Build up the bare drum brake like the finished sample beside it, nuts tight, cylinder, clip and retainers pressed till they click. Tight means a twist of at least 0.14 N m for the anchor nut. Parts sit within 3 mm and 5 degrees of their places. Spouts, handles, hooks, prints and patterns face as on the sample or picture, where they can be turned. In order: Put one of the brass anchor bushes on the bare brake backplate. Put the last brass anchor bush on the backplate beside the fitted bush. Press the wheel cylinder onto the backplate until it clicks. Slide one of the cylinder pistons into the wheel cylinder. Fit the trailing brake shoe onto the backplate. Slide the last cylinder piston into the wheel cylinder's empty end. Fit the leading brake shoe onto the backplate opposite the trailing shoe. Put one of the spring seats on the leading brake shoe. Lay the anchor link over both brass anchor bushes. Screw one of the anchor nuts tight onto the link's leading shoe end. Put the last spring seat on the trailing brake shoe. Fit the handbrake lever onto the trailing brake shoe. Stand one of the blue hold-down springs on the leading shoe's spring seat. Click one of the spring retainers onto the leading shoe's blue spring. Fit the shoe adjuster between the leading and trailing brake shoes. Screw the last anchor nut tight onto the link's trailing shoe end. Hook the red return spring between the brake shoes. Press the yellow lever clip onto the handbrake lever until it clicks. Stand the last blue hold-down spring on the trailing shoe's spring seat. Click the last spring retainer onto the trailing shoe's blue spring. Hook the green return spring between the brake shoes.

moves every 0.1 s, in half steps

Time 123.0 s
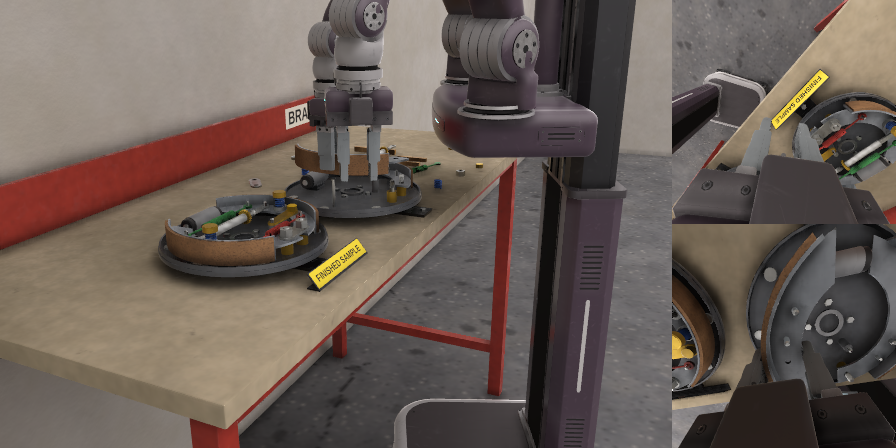C519 R496580569501600501544499590045e533471601 L507566499500600501400500494032e540451523

R494516455498490502500
R498520480
R501510494
hold
R500492500
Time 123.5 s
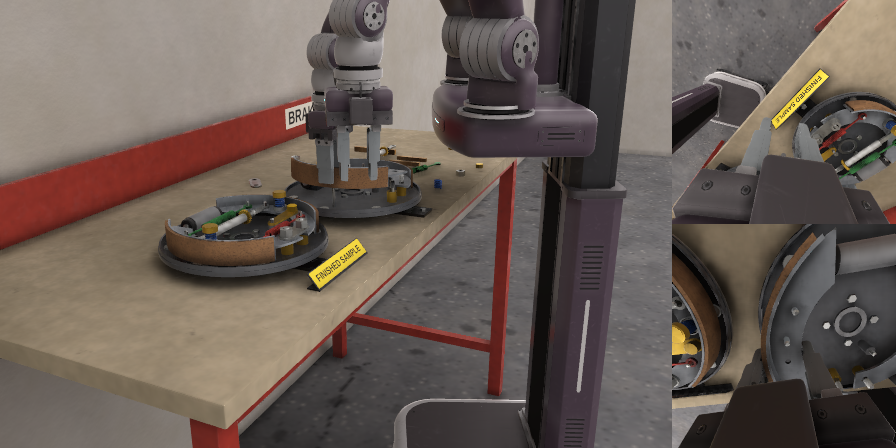C519 R496584564500600500541500591045e531475597 L507566499500600501400500494032e540451523

hold
hold
R500494504504500498500
R497494506509500495500
R498492504
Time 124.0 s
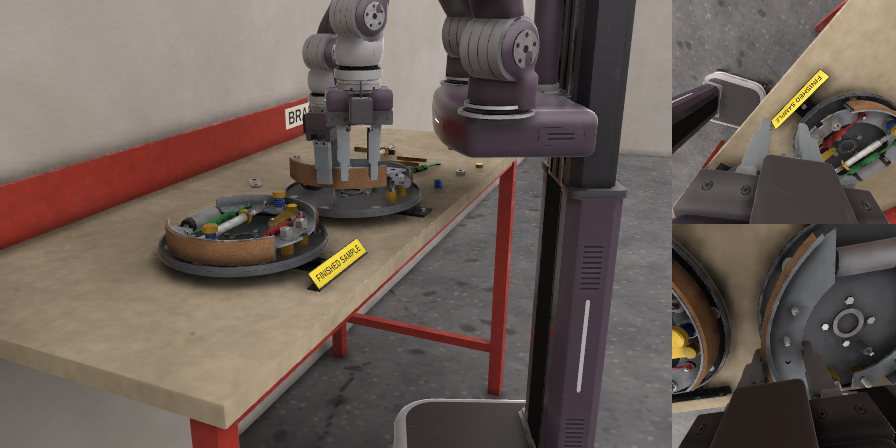C519 R495584564503600504541495591045e530477596 L507566499500600501400500494032e540451523

R500494502
R502498502
R504502502
R502504502
R502504502
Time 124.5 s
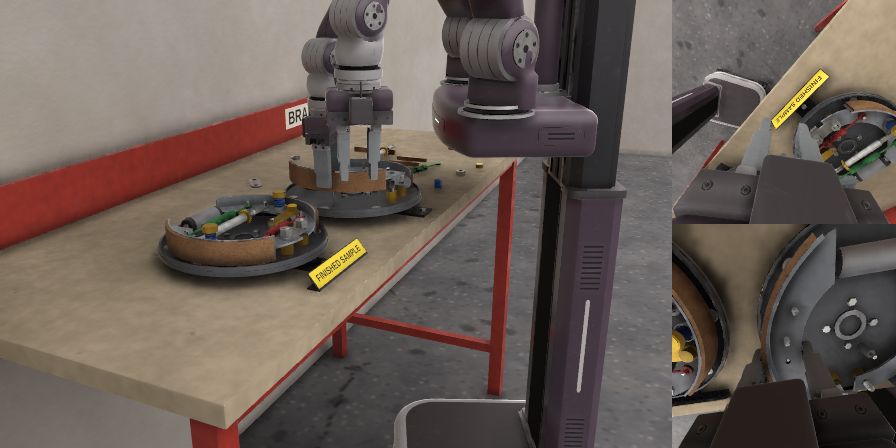C519 R495586565502600504541496591045e529478595 L507566499500600501400500494032e540451523

R502502502
R502502500
R502502500
R502504502
R502504502
